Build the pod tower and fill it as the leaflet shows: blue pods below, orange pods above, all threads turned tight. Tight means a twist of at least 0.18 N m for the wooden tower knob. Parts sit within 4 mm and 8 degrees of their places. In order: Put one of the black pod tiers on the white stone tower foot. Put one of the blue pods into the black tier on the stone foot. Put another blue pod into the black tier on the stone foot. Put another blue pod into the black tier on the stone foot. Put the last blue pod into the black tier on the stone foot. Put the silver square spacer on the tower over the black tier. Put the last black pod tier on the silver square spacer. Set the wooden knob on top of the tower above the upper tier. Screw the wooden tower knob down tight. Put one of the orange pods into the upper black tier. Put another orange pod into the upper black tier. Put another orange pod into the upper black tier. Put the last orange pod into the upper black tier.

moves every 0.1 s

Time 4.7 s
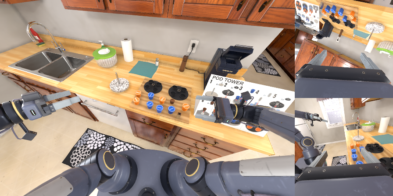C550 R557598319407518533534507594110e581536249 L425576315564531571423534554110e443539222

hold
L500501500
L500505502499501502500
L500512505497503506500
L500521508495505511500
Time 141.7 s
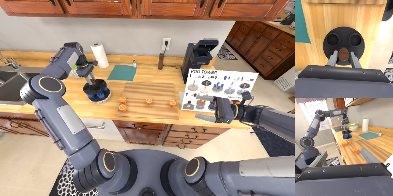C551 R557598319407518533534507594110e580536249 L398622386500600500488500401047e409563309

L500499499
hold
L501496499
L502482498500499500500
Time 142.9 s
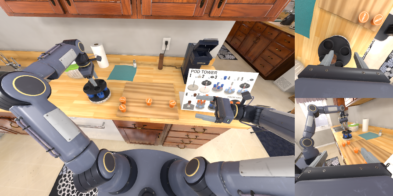C551 R557598319407518533534507594110e581536249 L412615377505600506527504404066e412551296

L523514483503481497500
L523514483503481497500
L522514484502482497500
L523514483502482496500
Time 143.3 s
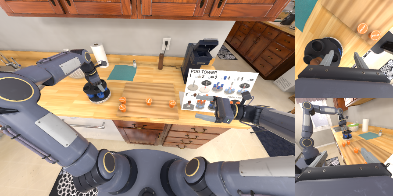C550 R557598319407518533534507594110e580536249 L420621371506599511550507413066e414545287

L522514483502482496500
L523514482503481497500
L523514483503481497500
L522514483502482497500
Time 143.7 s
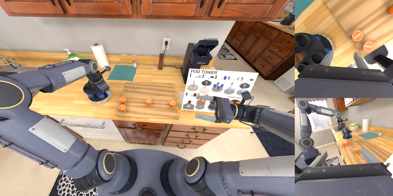C550 R557598319407518533534507594110e580536249 L431628364507598517574507433066e417542281

L521515483502481496500
L522515483503481496500
L522513483503482497500
L523514483502481497500
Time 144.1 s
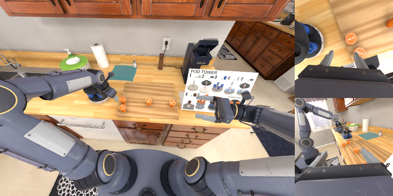C550 R557598319407518533534507594110e580536249 L440634357506597523589505455066e419540277

L522514484502481497500
L521514484502482497500
L520513483502482497500
L517511486502485497500
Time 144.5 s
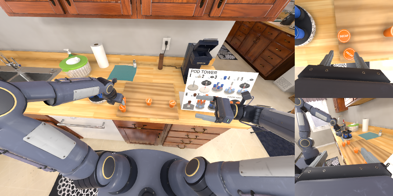C550 R557598319407518533534507594110e580536249 L449640351503596527598502480066e421538276

L514509489502488497500
L508505493501493498500
hold
hold
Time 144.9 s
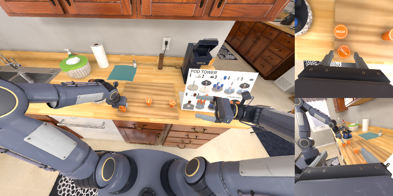C550 R557598319407518533534507594110e580536249 L453643348502596529600500492066e423538277

hold
hold
L501508501
L501516502
L501518502e499506517
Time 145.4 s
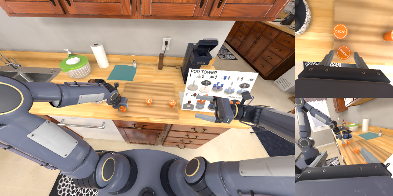C550 R557598319407518533534507594110e580536249 L453646349502596529600500492066e423539280

L500514502
L500508500
hold
hold
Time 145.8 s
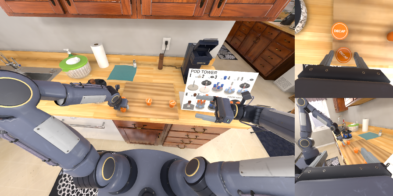C550 R557598319407518533534507594110e580536249 L454650349502596529600500492066e423540283

hold
L500500499500500500481
hold
L499499499
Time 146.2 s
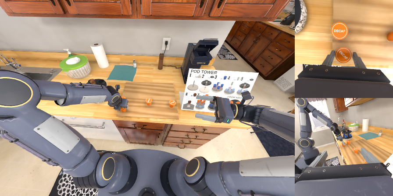C550 R557598319407518533534507594110e580536249 L454650349502596529600500491051e423540284

L499499499
L499496499
L499483500
L498467501
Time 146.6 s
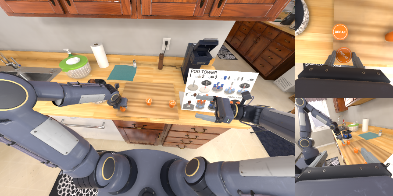C551 R557598319407518533534507594110e580536249 L453647349502596529600500491050e422540281

L494455505
L488453511500501500500
L480456521
L473465528500502500500
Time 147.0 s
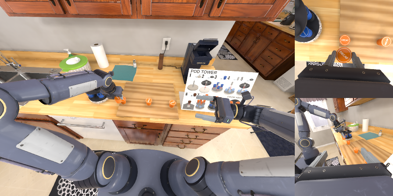C550 R557598319407518533534507594110e580536249 L447627356503596529600500490050e421538273

L467475535500503500500
L464483537500503500500
L463488538500503501500
L462489538501503501500
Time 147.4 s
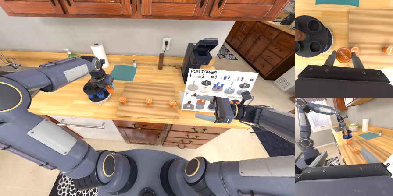C550 R557598319407518533534507594110e580536249 L433620372504596528599500486050e419540280

L462489539501503500500
L462489539500503500500
L464489537500502500500
L464489536501502501500
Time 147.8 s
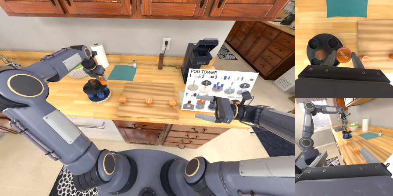C551 R557598319407518533534507594110e580536249 L417616388506596528598500482050e416547292

L470490531501502500500
L476492524501502500500
L487495514
L496498504
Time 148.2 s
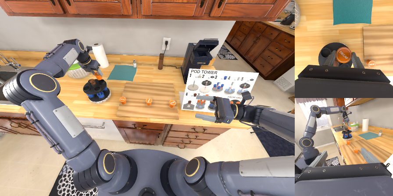C551 R557598319407518533534507594110e581536248 L409614397506596528598500479050e414554302

hold
hold
L500507499
L499515500500500499500
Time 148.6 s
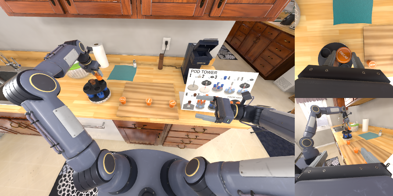C551 R557598319407518533534507594110e580536249 L408616397506596528598500479050e414554302

L499520500500500498500
L500519499
L501515498
L500511499
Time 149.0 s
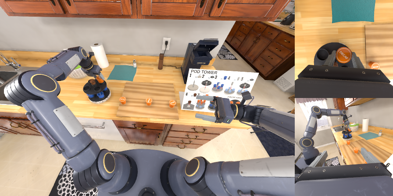C551 R557598319407518533534507594110e580536249 L408623397508596528598498479050e413555303

L500506499
hold
hold
L500499499500500500516
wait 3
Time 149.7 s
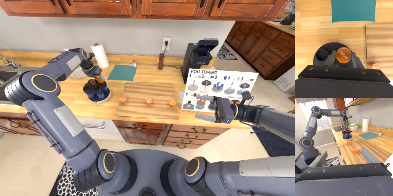C551 R557598319407518533534507594110e580536249 L408624397508596528598498479050e412556303

hold
hold
L501497499
L501483498
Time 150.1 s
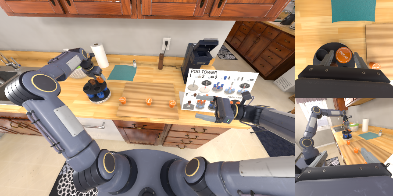C551 R557598319407518533534507594110e580536249 L408624397508596528598498479066e413556303

L504466497
L515457495500502500500
L528460491500503500500
L541476488500504500500
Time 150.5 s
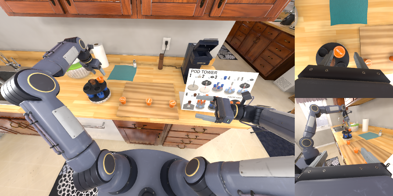C551 R557598319407518533534507594110e580536249 L414609395508596528597498477066e416552300

L550493485501505500500e507487487
L554507484501506500500
L552513484501506500500
L553515484500506500500
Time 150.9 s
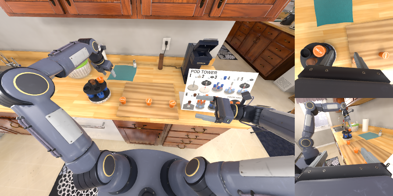C550 R557598319407518533534507594110e580536249 L436610389510595529595499470066e419547295

L552515484500506499500
L552515484501506499500
L552515484501506500500
L554515483501506500500
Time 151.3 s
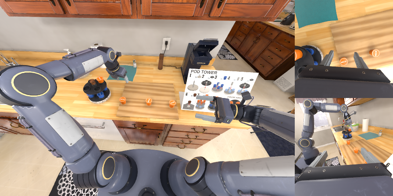C550 R557598319407518533534507594110e580536249 L458617383513595528592499462066e423545295

L554515484500506500500
L553515484500506499500
L552515484501506499500
L552515484501506500500
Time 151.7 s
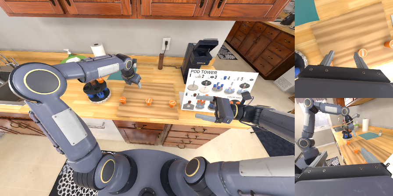C551 R557598319407518533534507594110e580536249 L477623378515595528589499455066e430544298

L553515484501506500500
L553515484501506499500
L552515483500506499500
L552515484500506500500
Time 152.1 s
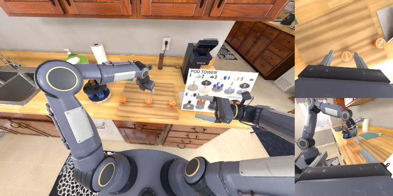C550 R557598319407518533534507594110e580536249 L502630371518595527584499446066e440546304

L552515484501506500500e529509516
L552515484501506500500
L552515483501506499500
L551515484501506499500
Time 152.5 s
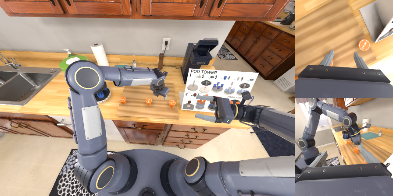C551 R557598319407518533534507594110e580536249 L524637365520594526580500439066e453549310

L549514485501506499500
L542512487501505500500
L533509489500504500500
L517505494
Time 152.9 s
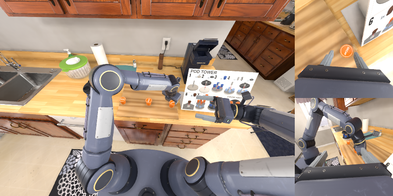C550 R557598319407518533534507594110e580536249 L542642360522594526575501434066e466554313

L505501497
L499499499
hold
hold
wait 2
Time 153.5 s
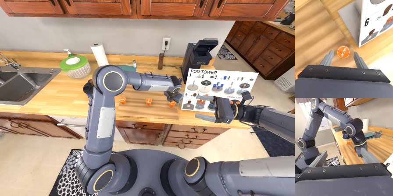C551 R557598319407518533534507594110e580536249 L544643359522594525575500433066e467554313

L498499500
hold
hold
hold
L500507500
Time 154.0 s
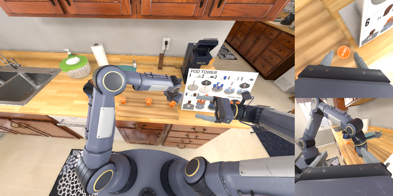C551 R557598319407518533534507594110e580536249 L544643360522594525575500433066e467554313

L501515502
L501518502
L501514502501500499500
L500508500
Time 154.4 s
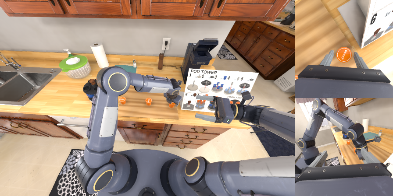C551 R557598319407518533534507594110e580536249 L545649361522594525575500433066e469557315

hold
hold
L499499499500500500482
hold
hold
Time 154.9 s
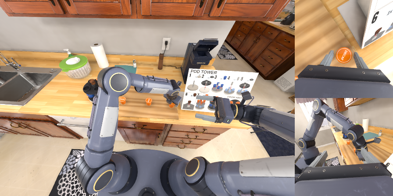C551 R557598319407518533534507594110e580536249 L545650361523594526575500433059e470557315

hold
hold
hold
L498496500
L496483500500499500497
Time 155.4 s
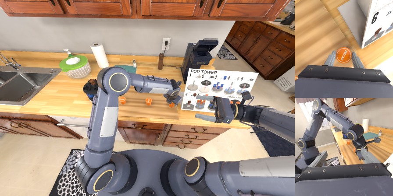C551 R557598319407518533534507594110e580536249 L545649361523594526575500433050e470557315

L491469501500498500500
L478463504500495500500
L463466509500492500500
L452475512500490500500
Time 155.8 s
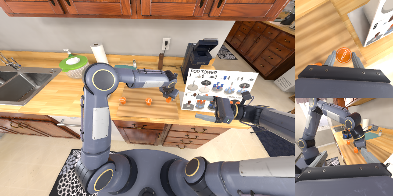C550 R557598319407518533534507594110e580536249 L537637363521594527579500439050e462551311

L446483513500489500500
L445487513500489500500e467490489
L445487513500488500500e468491488
L446487512500488500500e471492487
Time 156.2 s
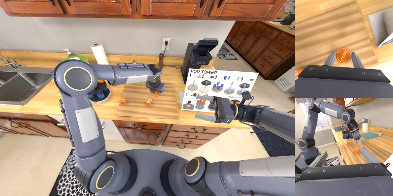C551 R557598319407518533534507594110e580536249 L512630369516594531589500454050e448546305

L445487513500488500500
L444487513500489501500
L445487512500489501500
L445486512500488500500
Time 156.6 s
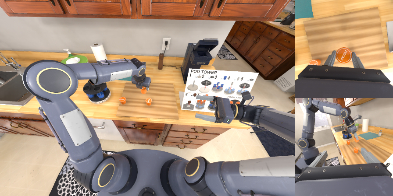C551 R557598319407518533534507594110e580536249 L489624374510594533595500469050e437543299

L445487512500488500500
L445487513500488500500
L445487513500488500500
L446487513500489500500
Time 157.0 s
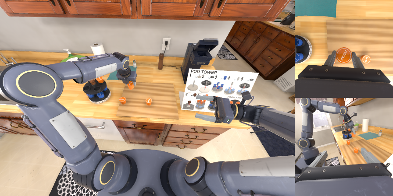C550 R557598319407518533534507594110e580536249 L469620379505594534599500484050e430542293

L447487512500489501500
L444486513501488501500
L445487512501488500500
L445487512500488500500
